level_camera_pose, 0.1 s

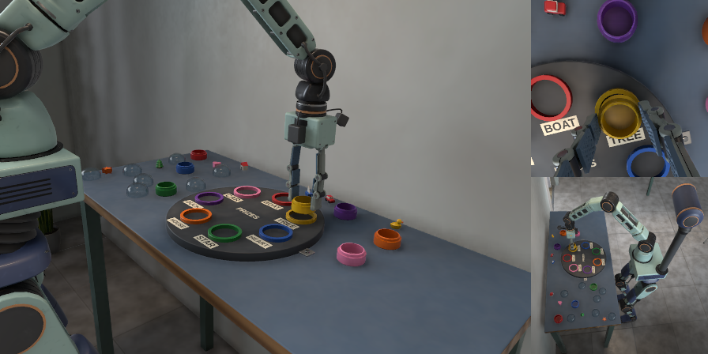R 100 340 858, 0 100 0, 68 0 -73, 53. Base. Camera 412, 1 33 94, 100 -4 0
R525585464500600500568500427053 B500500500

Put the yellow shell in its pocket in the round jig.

R524587465500600500568500427043
